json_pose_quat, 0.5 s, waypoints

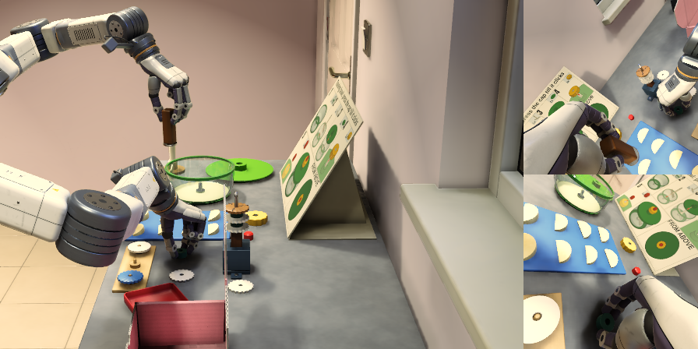R 481 145 24, -1 1 -100, 65 76 0, 19, tips 16 29 124, 24 64 126, 7 63 126, -10 42 58, -22 41 53. L 449 325 266, 0 0 -100, -91 42 0, 18, tips 15 -30 124, 23 -63 125, 7 -63 125, -10 -43 56, -22 -42 51. Base. Camera 622 -1368 736, 2 94 -34, 100 -2 0
{"right": {"position": [0.481, 0.145, 0.024], "rotation": [0.004, -0.344, -0.939, -0.003], "gripper": 0.019, "thumb": [0.016, 0.029, 0.124], "index": [0.024, 0.064, 0.126], "middle": [0.007, 0.063, 0.126], "ring": [-0.010, 0.042, 0.058], "little": [-0.022, 0.041, 0.053]}, "left": {"position": [0.449, 0.325, 0.266], "rotation": [0.002, -0.538, 0.843, -0.001], "gripper": 0.018, "thumb": [0.015, -0.030, 0.124], "index": [0.023, -0.063, 0.125], "middle": [0.007, -0.063, 0.125], "ring": [-0.010, -0.043, 0.056], "little": [-0.022, -0.042, 0.051]}, "base": [0.000, 0.000, 0.000]}

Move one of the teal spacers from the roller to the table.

{"right": {"position": [0.482, 0.145, 0.016], "rotation": [-0.002, -0.343, -0.939, 0.000], "gripper": 0.029, "thumb": [0.016, 0.024, 0.125], "index": [0.024, 0.070, 0.126], "middle": [0.007, 0.069, 0.126], "ring": [-0.011, 0.042, 0.058]}, "left": {"gripper": 0.003, "thumb": [0.017, -0.049, 0.118], "index": [0.022, -0.052, 0.122], "middle": [0.005, -0.055, 0.122]}}
